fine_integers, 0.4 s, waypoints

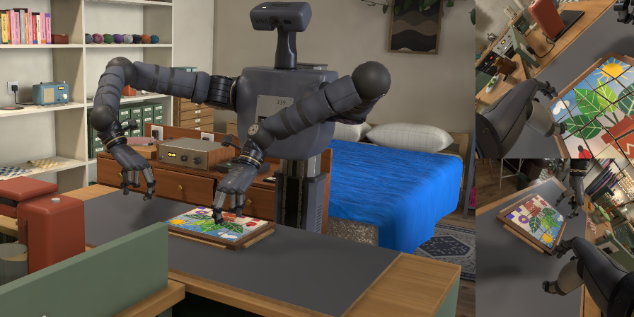R 523 -207 97, 0 0 -100, 2 100 0, 60, tips 15 9 124, 24 84 125, 6 84 125, -10 40 66, -21 39 60. L 495 71 75, -4 -1 -100, -99 15 4, 60, tips 15 -9 124, 24 -84 126, 6 -84 125, -10 -40 65, -21 -39 59. Base. Camera 1718 781 540, -85 -48 -22, -50 87 3
52330,-20720,9691,285,31408,35,6007,1473,907,12434,2366,8408,12536,619,8419,12533,-988,4009,6626,-2149,3859,5967,49451,7070,7550,20187,-23581,-276,5951,1503,-930,12432,2363,-8378,12557,639,-8385,12506,-996,-3987,6523,-2127,-3861,5939,0,0,0

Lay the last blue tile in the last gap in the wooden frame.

52304,-20718,9686,289,31434,77,5995,1479,909,12435,2363,8426,12536,615,8437,12536,-994,4016,6568,-2127,3855,5971,47321,16802,9050,18563,-25208,-36,5943,1515,-962,12430,2362,-8396,12557,635,-8400,12506,-999,-3977,6625,-2080,-3860,5955,-50,1,-1
